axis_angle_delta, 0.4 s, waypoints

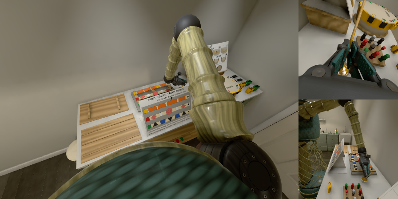R 698 -726 98, -7 -86 -50, -100 8 0, 7. Base. Head -27 50. Camera 120 -37 818, 58 -29 -76, -45 -89 0

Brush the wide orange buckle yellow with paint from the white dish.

position: 2.9 5.9 4.1; rotation: -0.99 0.15 -0.03 7.5; gripper: 0.0
base: 0.0 0.0 0.0
